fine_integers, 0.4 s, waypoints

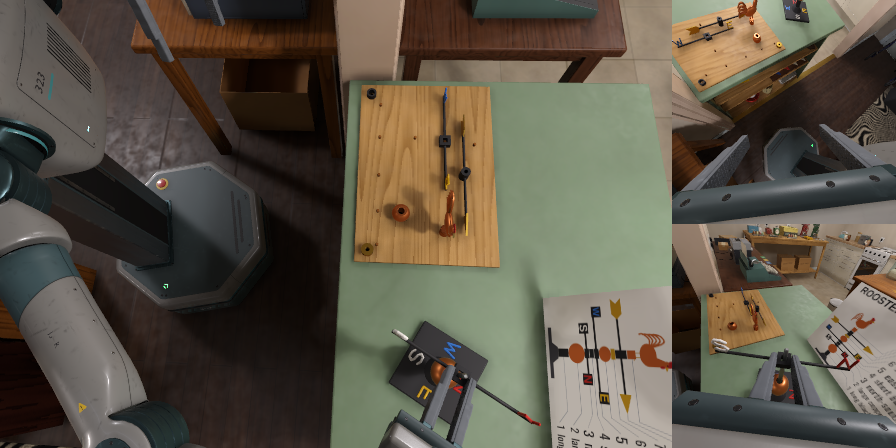R 713 -614 1048, 53 58 -62, 74 -67 0, 25. L 358 58 1130, 7 -43 -90, -64 -71 29, 128. Base. Camera 571 -558 1780, -1 30 -95, 99 -15 -6
71296,-61446,104793,-23282,-10283,-11302,2527,35803,5771,112954,25762,-9078,2981,12800,0,0,0

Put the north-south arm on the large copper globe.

71332,-61436,99204,-23279,-10278,-11311,24,35802,5763,112947,25754,-9083,2992,12800,0,-2,2
